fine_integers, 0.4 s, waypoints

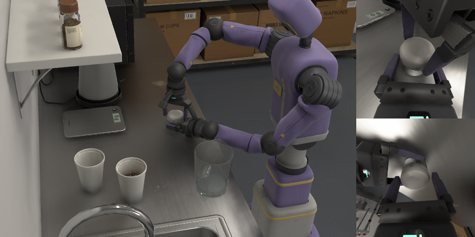R 405 -184 57, 0 0 -100, 84 -54 0, 68. L 399 -177 25, 46 -83 -31, -88 -48 0, 68. Camera 780 1333 1106, -20 -80 -56, -97 23 2
40463,-18425,5670,27583,15004,33,6800,39921,-17670,2487,18485,-10885,13440,6800

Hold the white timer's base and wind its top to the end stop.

40457,-18398,10304,27583,15008,36,6800,38058,-14306,5183,18490,-10888,13435,6800
